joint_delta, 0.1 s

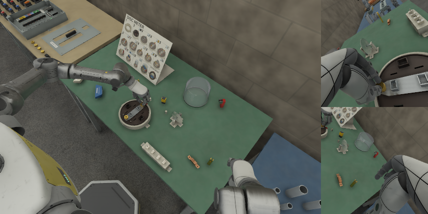R joints 32 106 -41 126 94 -37 7, 523 -439 312, 0 0 -100, 87 50 0, 54, tips 11 2 134, 16 99 135, 7 47 80, -11 43 71. L joints 45 49 -59 98 78 -45 -24, 632 148 74, 3 -6 -100, -34 94 -6, 4, tips 17 -40 132, 24 -60 134, 7 -59 135, -11 -56 131. Torso joints 871. Base. Camera 229 -372 1044, 39 36 -84, 68 -73 1

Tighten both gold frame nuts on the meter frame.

R503495501496499494500501t500500500i500500500m500500500r500500499 L495493496486502504489496t501486495i499508497m500505498r500500500 T499 B500500500
